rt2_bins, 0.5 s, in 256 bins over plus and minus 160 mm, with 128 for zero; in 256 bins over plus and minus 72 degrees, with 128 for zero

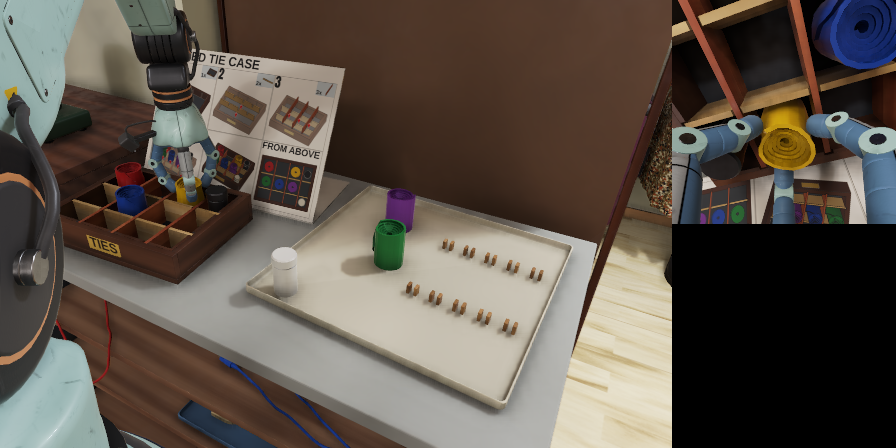R 503 348 69, 3 1 -100, 67 74 3, 43, tips 0 -29 146, 26 15 146, -26 15 147. Base. Camera -65 -249 488, 75 40 -53, 48 -88 1

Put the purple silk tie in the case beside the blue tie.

0 128 128 128 128 128 128 147 128 120 128 135 132 128 121 132 128 128 128 128
